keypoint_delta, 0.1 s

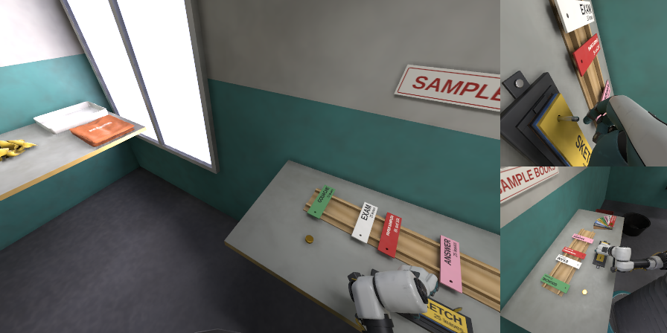R 449 623 183, 49 82 -30, 54 -1 84, 47, tips 15 4 124, 15 89 125, 6 43 74, -10 41 64, -22 40 57. Base. Camera 662, 0 64 77, 100 0 0

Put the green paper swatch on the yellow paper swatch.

R500471502501501501500501501t500500500i500501500m500500500r500500501l500500502 B500500500
